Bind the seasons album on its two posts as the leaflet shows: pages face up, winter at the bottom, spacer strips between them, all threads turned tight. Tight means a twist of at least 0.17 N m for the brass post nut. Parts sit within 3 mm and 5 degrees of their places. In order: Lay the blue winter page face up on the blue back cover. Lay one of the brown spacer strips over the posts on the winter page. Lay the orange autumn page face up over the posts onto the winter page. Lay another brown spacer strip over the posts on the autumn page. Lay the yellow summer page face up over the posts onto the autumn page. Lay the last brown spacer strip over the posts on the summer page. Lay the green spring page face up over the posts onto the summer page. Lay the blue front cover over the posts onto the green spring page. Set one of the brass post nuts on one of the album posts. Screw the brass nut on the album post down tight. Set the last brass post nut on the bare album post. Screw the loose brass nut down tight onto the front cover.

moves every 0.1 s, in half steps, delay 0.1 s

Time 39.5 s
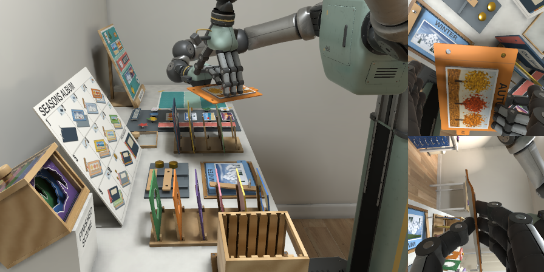C520 R520563531562499421500400501000t500492644i523505646m500506646r477506646e539545638 L513553506490599513439483578126t500578644i523424646m500423645r477424646e567470439

hold
hold
hold
L504500499
hold
L502500499
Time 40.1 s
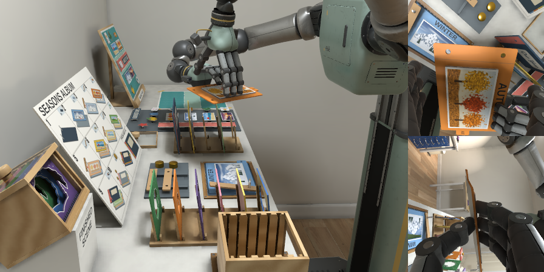C520 R520563531561499421500400501000t500492644i523505646m500506646r477506646e539545638 L513554505489599513439483577126t500578644i523424646m500423645r477424646e567470438

hold
Rt500526484
hold
L503502500t500498501i500502501m500502501r500502501
L502508499498500501500t500493503i500504502m500505502r500505502
L500518497496500501500t500498501i500502501m500502501r500502501
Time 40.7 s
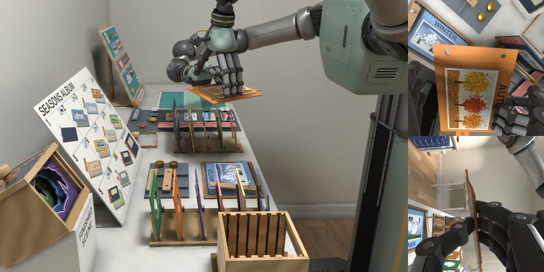C520 R520563531561499421500400501000t500492644i523505646m500506646r477506646e539545638 L513554505489599513439483577126t500578644i523424646m500424646r477425646e567470438

L499528498t500494502i500504501m500504501r500504501
L498530501497500500500t500501500i500501500m500501500r500500499
L501522502t500498500i500504500m500505500r500504500
L501512502t500495499i500506499m500507499r500506499
L503504500t500491500i500509500m500509500r500509500
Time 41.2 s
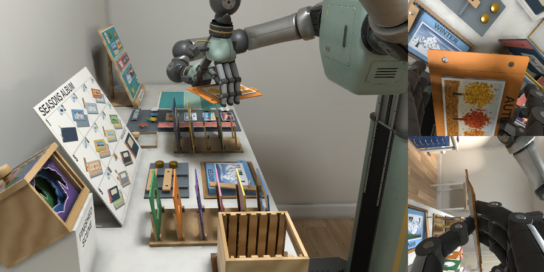C520 R520563531561499421500400501000t500492644i523505646m500506646r477506646e539545638 L512561505490599511439485578126t500573646i523430647m500430647r477430647e564473440

Lt500491499i500504499m500504499r500504499
Lt500499500i500499500m500501500r500499500
Lt500496502i500502501m500503501r500502501
Lt500491504i500506502m500507502r500506502
Lt500487504i500508502m500509502r500508502
Lm500508502
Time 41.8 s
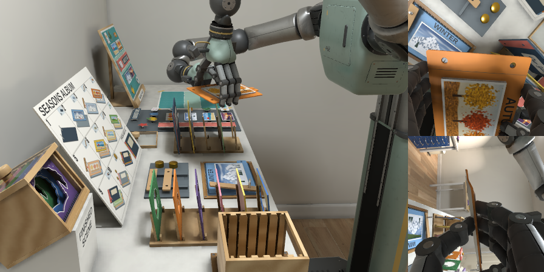C520 R520563531561499421500400501000t500492644i523505646m500506646r477506646e539545638 L512561505490599511439485578116t500568646i523435647m500435646r477435647e564473440

Lt500486502i500508501m500510502r500508501
Rt500514493i500489494m500491496r500490495
R503496500t500499500i500499500m500499500r500499500 L502496499
R503494500i500501500m500501500r500501500 L503494500
L503494500
R504496499t500500499i500501500m500501500r500501500 L503494500
R503494498i500501500m500501500
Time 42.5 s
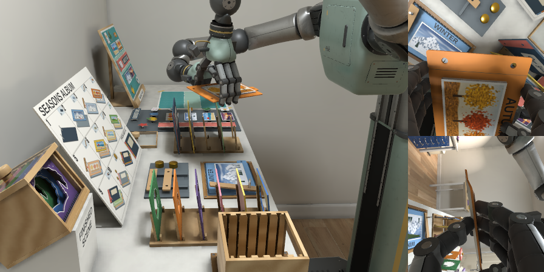C520 R520563531561499421500400501000t500489645i523507647m500507647r477508647e539545638 L512561505489599511439485578115t500568645i523436647m500435647r477435647e564473440

Rt500495499i500505499m500505499r500505499 L502496499
R503494500t500490500i500510499m500510499r500510499 L502494499
R503494500t500489501i500510500m500510500
Rt500494501m500507501 L503494500
R499496506 L507498493500496500500
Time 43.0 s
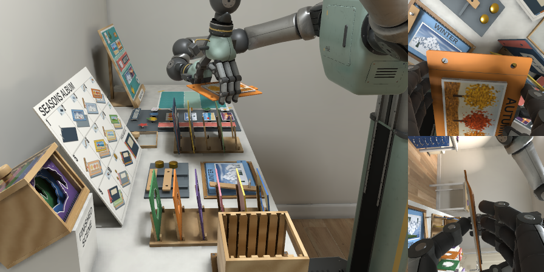C520 R520562531561499421500400501015t500482644i523515646m500515646r477515646e539545638 L512560505489599511439485578115t500568645i523436647m500436647r477435647e564472440

R490498517 L513506481499490498500
R478502528502498503500 L522518459499482498500
R468502541504494509500 L533528437499472496500
R465502537508490519500 L540534422499466496500
R472500525514484529500 L542536415498464494500
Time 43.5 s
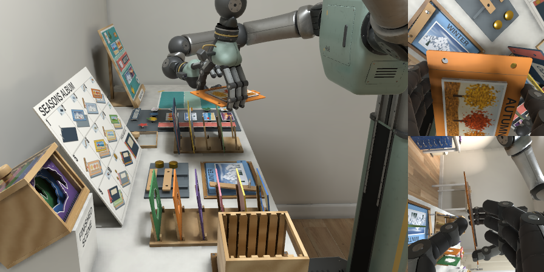C520 R515562537563502422503400499020t500480645i523518646m500518647r477518646e537537637 L516563497490599509429487569115t500568645i523436647m500436647r477435647e567475433

R476500518518480539500 L543540420498460494500
R479500515520478545500 L535548433498458494500e519528464
R482500513520476545500 L522560455497456492500
R481500514522476544500 L508572477497452492500
R479504515523476545500 L501580492497448492500
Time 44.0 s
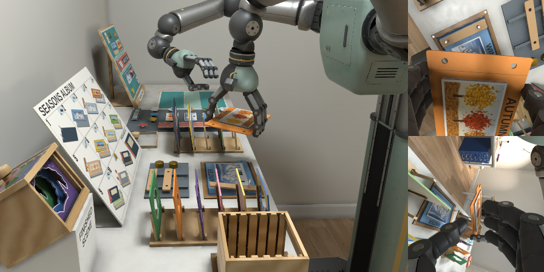C520 R508563543569536437538408488020t500480645i523518646m500518647r477518646e531506624 L525577478494600504407493537115t500568645i523436647m500436647r477435647e574483421

R481506514522476544500 L496580498497450492500
R485506513520476545500 L497574500496458495500
R487508512520476545500 L500564500498470497500e468532518
R487512512522478544500 L503546500499484498500
R485514513520478545500 L503528500
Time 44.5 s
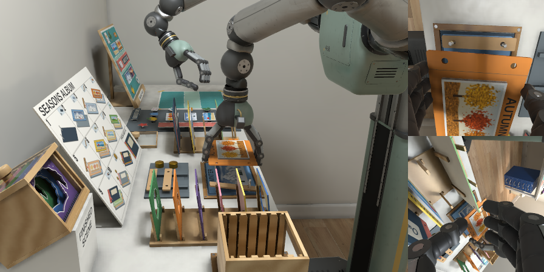C520 R501566547557573463574435485020t500480645i523518646m500518647r477518646e534484610 L524598476500600500400500496115t500568645i523436647m500436647r477435647e564494424

R482516513520476545500e519458462 L501514502
R484516512520476545500e515472469
R485516513520478545500e510482483
R486516515520478542500e506490491
R489512513517482534500e500498497 L502498503
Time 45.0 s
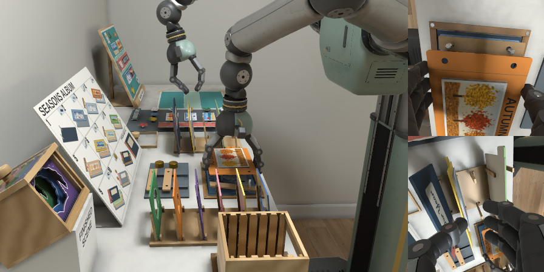C520 R495571551526596489596473495020t500480645i523518646m500518647r477518646e540473603 L524602476500600500400500494115t500568645i523436647m500436647r477435647e563496424

R493508507512486526500e496506501
R496506505506492515500e496508501
hold
hold
hold
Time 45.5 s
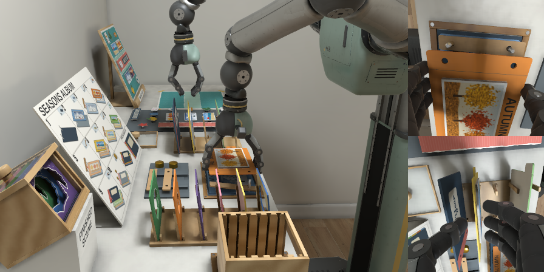C520 R493574553507600500600493505020t500480645i523518646m500518647r477518646e540473604 L524602476500600500400500494115t500568645i523436647m500436647r477435647e563496424

hold
Lt500485503i500506501m500508501
R502498503 L502496503
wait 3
L502500499
L502502496
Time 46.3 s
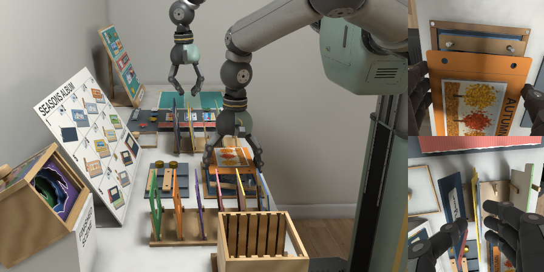C520 R493574553507600500600493504020t500480645i523518646m500518647r477518646e540473604 L525602476500600500400500494115t500568645i523436646m500436646r477435647e563496424

L503502493503500500500
L501502492
L503502490
L503502493501500502500
L503502493
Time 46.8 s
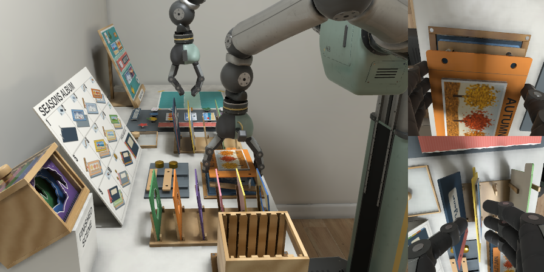C520 R493574553507600500600493504020t500480645i523518646m500518647r477518646e540473604 L525603474499600501400499494115t500568645i523436646m500436646r477435647e564497422

L503502493
L502502496
L502502499
L503502500
L503506500
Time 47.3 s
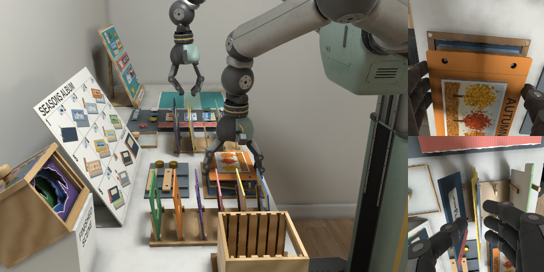C520 R493574553507600500600493504020t500480645i523518646m500518647r477518646e540473604 L525604473499600502400499494115t500568645i523436646m500436646r477435647e565498421

L503508500
L501508502
L501508502
L502510503
L502508503503500500500
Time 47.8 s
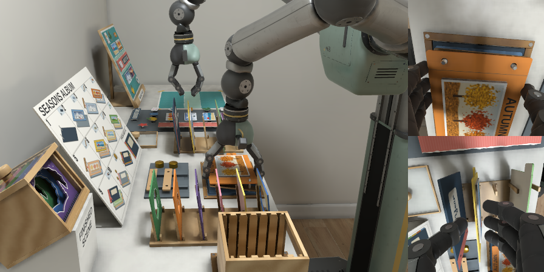C520 R493574553507600500600493504020t500480645i523518646m500518647r477518646e540473604 L525607472499600502400499494115t500568645i523436646m500436646r477435647e565499421

L501508502
L503508500500500500500e496516498
L503508500e494522499
L501510502e496518498
L501508502
